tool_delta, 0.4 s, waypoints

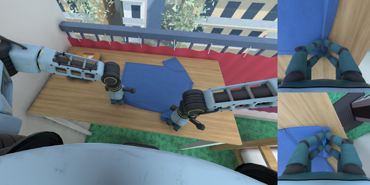R 177 546 149, 0 100 0, -65 0 -76, 0, tips 18 -5 131, 19 10 130, -19 10 129, -19 -5 129. L -104 545 267, -1 100 0, -13 0 -99, 0, tips 19 6 131, 19 -10 131, -19 -8 132, -19 8 132. Base. Head 8 60. Camera 562, 0 87 50, 100 0 0

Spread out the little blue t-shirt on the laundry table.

R499498492499499495500t500525483i500465476m500468478r500531477 L500499499497501501500t500473482i500538474m500538471r500462471 B500501501
